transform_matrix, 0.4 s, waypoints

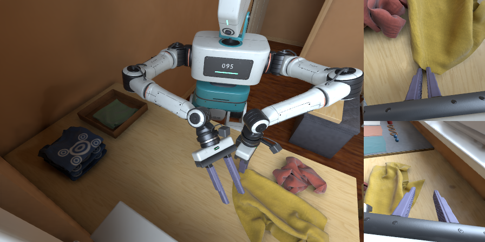R 640 47 127, 60 51 -62, 64 -76 0, 50. L 472 110 20, 4 8 -100, 89 -47 0, 12. Base. Camera 906 -62 690, -69 -13 -71, -18 98 0
right matrix: 0.474 0.644 0.600 0.640 0.398 -0.765 0.507 0.047 0.785 -0.002 -0.619 0.127; gripper: 0.050
left matrix: 0.464 0.885 0.038 0.472 0.882 -0.466 0.076 0.110 0.085 -0.002 -0.996 0.020; gripper: 0.012
base: 0.000 0.000 0.000

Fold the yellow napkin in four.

right matrix: 0.474 0.644 0.600 0.640 0.398 -0.765 0.506 0.047 0.785 -0.001 -0.619 0.127
left matrix: 0.375 0.926 0.030 0.476 0.923 -0.376 0.079 0.107 0.085 -0.002 -0.996 0.039; gripper: 0.042
